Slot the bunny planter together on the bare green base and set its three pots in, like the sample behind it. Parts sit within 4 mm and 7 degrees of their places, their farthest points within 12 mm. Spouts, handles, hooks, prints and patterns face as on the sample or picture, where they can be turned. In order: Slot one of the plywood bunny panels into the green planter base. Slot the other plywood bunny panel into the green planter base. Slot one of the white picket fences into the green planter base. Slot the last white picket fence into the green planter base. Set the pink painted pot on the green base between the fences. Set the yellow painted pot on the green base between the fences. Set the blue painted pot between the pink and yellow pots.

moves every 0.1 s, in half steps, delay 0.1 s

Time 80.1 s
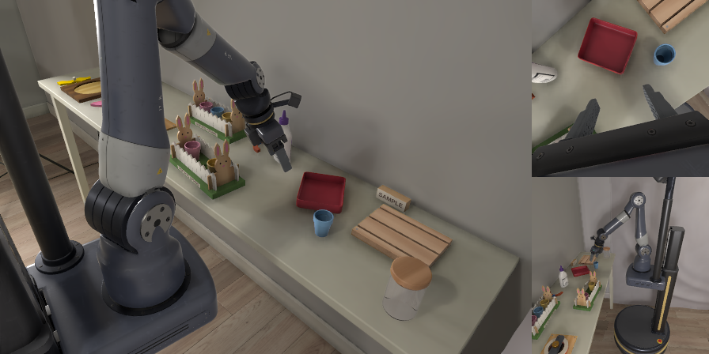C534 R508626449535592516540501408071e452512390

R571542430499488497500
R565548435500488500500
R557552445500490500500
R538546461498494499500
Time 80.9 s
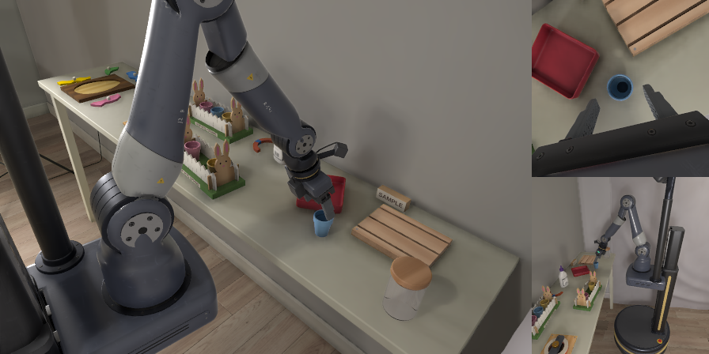C534 R529643428533592520551501414071e471517393

hold
hold
hold
hold
R499500502
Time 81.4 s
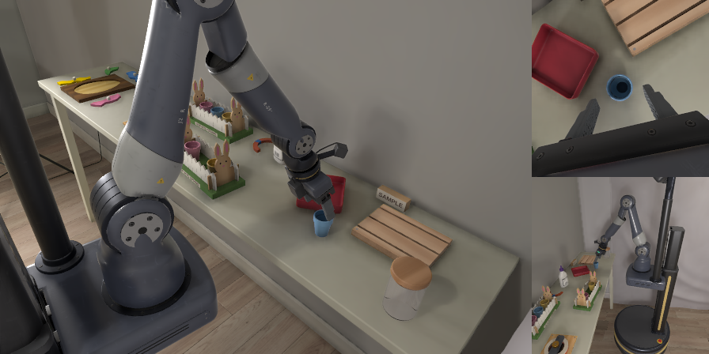C534 R529643428533592520551501414071e471517393

hold
R498500499
hold
hold
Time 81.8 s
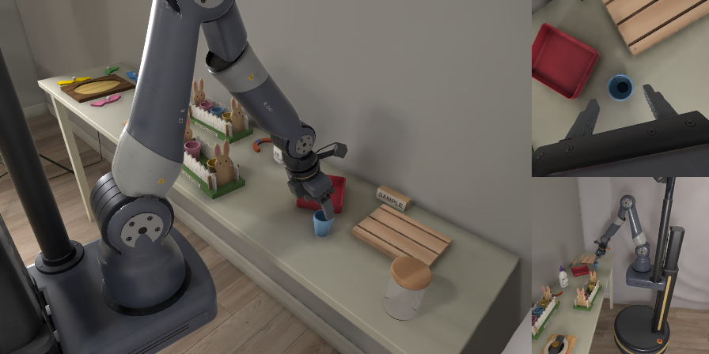C534 R529643429533592520551500414071e471517393

R506512502
R509526504
R513536505
R514536507
